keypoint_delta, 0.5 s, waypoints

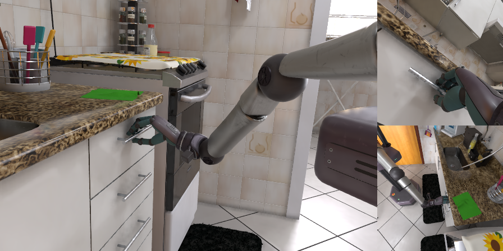R -147 287 967, -88 41 24, -39 -91 11, 8, tips 16 36 124, 28 61 126, 4 58 124, -13 61 122, -27 64 109. Camera 365, 1 25 97, 100 -5 0

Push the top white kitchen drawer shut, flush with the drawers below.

R493500502502505500498497501t500498501i493498500m500502501r500500500l500499500
